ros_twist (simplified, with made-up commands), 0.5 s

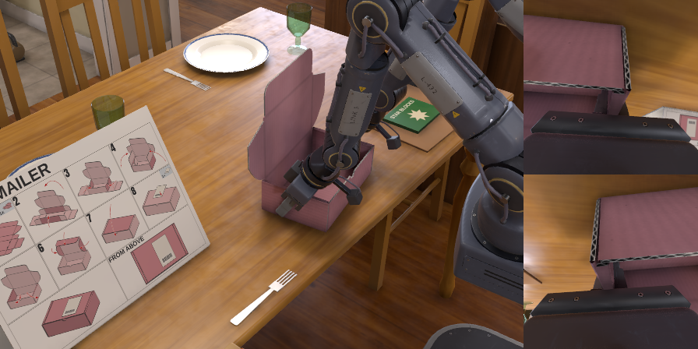R 525 -26 24, 51 4 -86, -9 100 0, 9. L 504 203 24, 51 5 -86, -9 100 0, 10. Base. Camera -94 1161 941, 45 -66 -59, -82 -57 0

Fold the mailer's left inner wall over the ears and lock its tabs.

right_twist: {linear: {x: -0.023, y: -0.004, z: 0.077}, angular: {x: -0.02, y: 0.13, z: 0.02}}
right_gripper: {position: 0.034}
left_twist: {linear: {x: -0.029, y: 0.001, z: 0.085}, angular: {x: 0.01, y: 0.15, z: -0.01}}
left_gripper: {position: 0.030}
cmd_vel: {linear: {x: 0.000, y: 0.000}, angular: {z: 0.000}}
